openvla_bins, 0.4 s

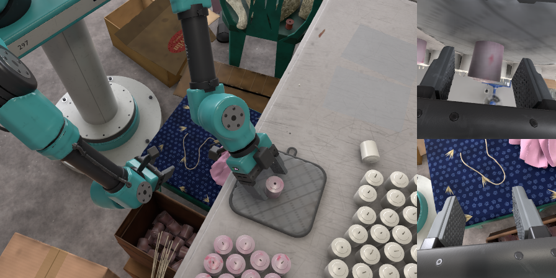R -136 77 1077, 53 -27 80, 78 54 -33, 57. L 132 93 830, 53 74 40, 62 -67 41, 69. Camera 1556, -2 -49 -87

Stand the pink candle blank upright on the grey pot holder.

128 128 128 128 128 128 155 103 85 92 128 128 128 203
